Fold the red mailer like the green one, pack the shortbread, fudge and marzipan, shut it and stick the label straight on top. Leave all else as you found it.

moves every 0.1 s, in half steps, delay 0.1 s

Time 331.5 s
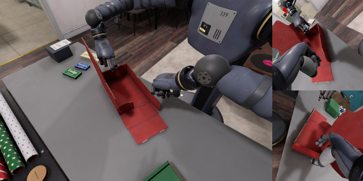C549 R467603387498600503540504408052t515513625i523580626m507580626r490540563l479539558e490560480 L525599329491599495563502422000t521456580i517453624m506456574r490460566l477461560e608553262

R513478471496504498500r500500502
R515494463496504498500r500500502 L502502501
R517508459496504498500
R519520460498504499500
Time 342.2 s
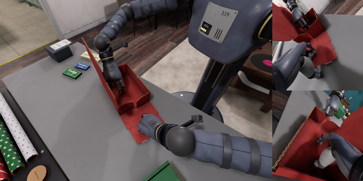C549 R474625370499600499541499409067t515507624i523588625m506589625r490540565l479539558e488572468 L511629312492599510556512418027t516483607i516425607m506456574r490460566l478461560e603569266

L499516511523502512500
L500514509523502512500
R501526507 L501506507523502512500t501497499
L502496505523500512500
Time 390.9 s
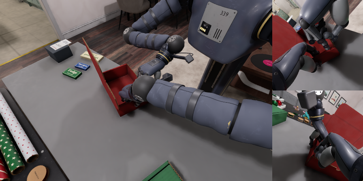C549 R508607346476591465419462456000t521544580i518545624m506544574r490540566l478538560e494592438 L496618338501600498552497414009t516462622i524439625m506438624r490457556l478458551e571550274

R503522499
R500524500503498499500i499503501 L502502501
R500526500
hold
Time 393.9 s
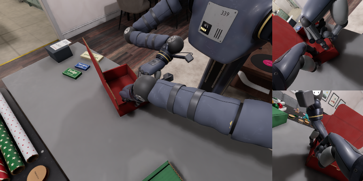C549 R508607347476589462420460456000t521544580i517548624m506544574r490540566l478538560e495593441 L496617338501600498552497415005t514461623i523441625m507440625r490457556l478458551e571550274

hold
hold
Ri499501500 L499504502497500496500t504480492i498512496m499511495
R493546505 Lt504484494i499510497m499509496
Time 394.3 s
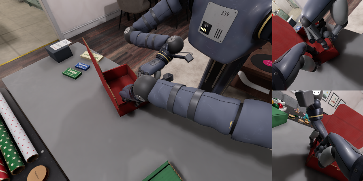C549 R508607347476589462420460456000t521544580i517548624m506544574r490540566l478538560e495593441 L496617338502600497552496414005t514461623i523441626m507440625r490457556l478458551e571550274

L499506502496500498500t504487495i499508497m499508496e483496511
R494548503i499502501e499498506 L499506502495500497500t503489496i499507497m499506497e482496513
Ri499503501 L499506502496500495500t503490497i499506498
R494550503 L498506499497500496500t503491497i499505498m499505498
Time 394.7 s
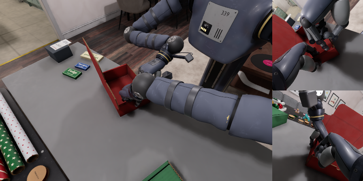C549 R508607347476589461420459456000t521544580i517548625m506544574r490540566l478538560e494592441 L496618338503600494552493415006t514462623i524442625m506441625r490457556l478458551e569548275

Ri499501500 L498506499496500498500t503491497m500504498
R492550502i499500500 Li499504499m500504499
Ri500499500 Lt503492498
Li500504499
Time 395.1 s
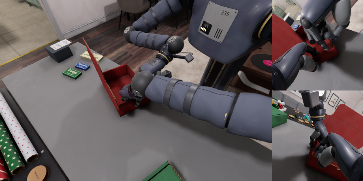C549 R508608347476589462420459456000t521544580i517548625m506544574r490540566l478538560e494592441 L496618338504600493551492415006t514462623i523441626m506440625r490457556l478458551e569548276

R495546502
hold
R497542501 Lt502494498i499503499m500503498
R496532500i499501500 Lt501498500i500501500m500501500
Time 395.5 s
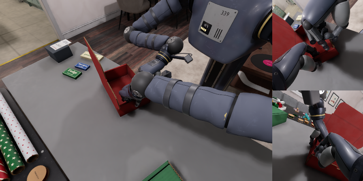C549 R508608347476589462420460456000t521544580i517548624m506544574r490540566l478538560e494592441 L496618338504600493551492415006t515462623i524441626m506440625r490457556l478458551e569548276

R497520501 L500504500503500499500t500501500i500499500m500499500
R494502511 L500502500t500502500i500498500m500498500
R495482522i500499500 L500500500502500501500t500503500i500496500m500496500
R492472528i500499500 L502496501503500504500t500504500i500496500m500496500
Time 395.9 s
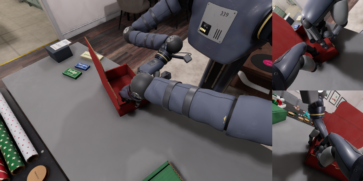C549 R507607349477591465419463455000t521544580i517548625m506544574r490540566l478538560e493591442 L496618338504600494551493415011t515464624i524439626m506438625r490457556l478458551e569548275

R493478530503498499500 L504492502504500505500t500513500i500488500m500489500r500502503l501502502
R490486522507492499500e483468536 L504488500t500520501i500483500m500483500r500501503l500501503
R490490515509486500500e481462535 L503484499504502502500i500485500r500502506l501502505
R490490510513478498500 L502466501t500511500r500501503
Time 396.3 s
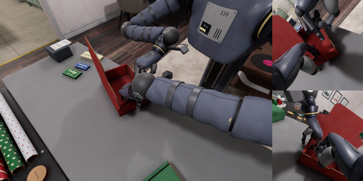C549 R504602354479592468421465449000t521544580i517548624m506544574r490540566l478538560e490585448 L496615338502600497551497414045t514482625i524422626m506422626r490458560l478460554e571548274

R489488508516472495500 L504448502500500500500r500500502l500500502
R488486505518466496500 L505438498500498500500r500500502l500500502
R487486502521462495500 L512442491502498501500
R488488501521464495500 L526458469505496503500r500500502e532492483
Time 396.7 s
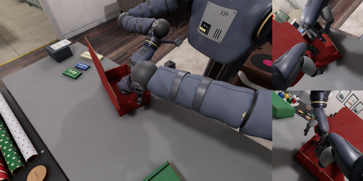C549 R501599356489597478436476427000t521544580i517548624m506544574r490540566l478538560e487575456 L497602337501600498551498414052t515487624i524420626m506420625r490459563l478460558e574543272

R491490500518468496500e493476512 L542474448512494504500r500500502l501500502e557506469
R494492499518470496500e489462508 L556484430515492506500e582522462
R494494499518470496500e487454502 L563490420517492507500e594530464
R493492501518470496500 L565492417519492508500r500501501e597528472
